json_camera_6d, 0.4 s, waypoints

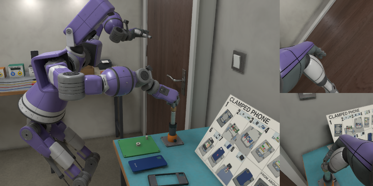R 154 49 1203, 29 55 79, 89 15 -43, 0, tips 15 38 124, 16 56 125, 7 45 62, -10 43 56. L 52 -352 1577, 97 15 20, 12 44 -89, 96, tips 15 12 123, 21 -106 124, 4 -106 125, -13 -107 122. Base. Camera 664, 0 -94 -35
{"right": {"position": [0.154, 0.049, 1.203], "rotation": [0.357, -0.822, 0.444, 0.889, 0.154, -0.431], "gripper": 0.000, "thumb": [0.015, 0.038, 0.124], "index": [0.016, 0.056, 0.125], "middle": [0.007, 0.045, 0.062], "ring": [-0.010, 0.043, 0.056]}, "left": {"position": [0.052, -0.352, 1.577], "rotation": [0.226, -0.885, -0.406, 0.116, 0.439, -0.891], "gripper": 0.096, "thumb": [0.015, 0.012, 0.123], "index": [0.021, -0.106, 0.124], "middle": [0.004, -0.106, 0.125], "ring": [-0.013, -0.107, 0.122]}, "base": [0.000, 0.000, 0.000]}

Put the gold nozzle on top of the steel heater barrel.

{"right": {"position": [0.153, 0.055, 1.203], "rotation": [0.357, -0.822, 0.444, 0.889, 0.153, -0.431], "gripper": 0.000, "thumb": [0.015, 0.046, 0.122], "index": [0.017, 0.049, 0.123], "middle": [0.007, 0.044, 0.063], "ring": [-0.010, 0.043, 0.056]}, "left": {"position": [0.052, -0.352, 1.577], "rotation": [0.227, -0.885, -0.406, 0.116, 0.439, -0.891], "gripper": 0.096, "thumb": [0.015, 0.012, 0.123], "index": [0.021, -0.106, 0.124], "middle": [0.004, -0.106, 0.125], "ring": [-0.013, -0.107, 0.122]}, "base": [0.000, 0.000, 0.000]}
